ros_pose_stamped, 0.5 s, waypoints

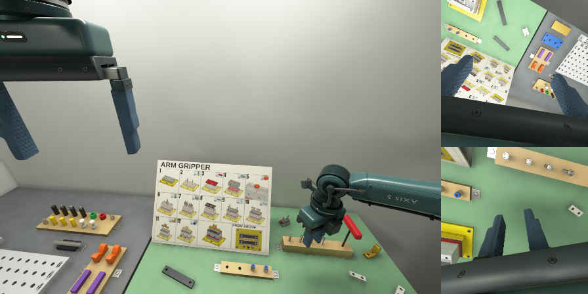R 419 -306 142, 0 0 -100, 24 -97 0, 28. L 324 136 511, 0 0 -100, 0 100 0, 110. Base. Head -6 26. Camera 120 -10 600, 89 -10 -44, -11 -99 0
right_pose: {position: {x: 0.4193, y: -0.3062, z: 0.1419}, orientation: {x: -0.993, y: -0.120, z: -0.001, w: 0.002}}
right_gripper: {position: 0.0275}
left_pose: {position: {x: 0.3243, y: 0.1364, z: 0.5108}, orientation: {x: 0.000, y: -1.000, z: 0.001, w: 0.000}}
left_gripper: {position: 0.1100}
base: {forward: 0.0000, left: 0.0000, turn_left: 0.000}
head: {pan: -0.108, tilt: 0.460}

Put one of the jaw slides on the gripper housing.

right_pose: {position: {x: 0.4999, y: -0.3124, z: 0.1412}, orientation: {x: -0.949, y: 0.317, z: 0.000, w: 0.000}}
right_gripper: {position: 0.0280}
left_pose: {position: {x: 0.3248, y: 0.1367, z: 0.5106}, orientation: {x: 0.000, y: -1.000, z: 0.001, w: 0.000}}
base: {forward: -0.0001, left: 0.0002, turn_left: 0.000}
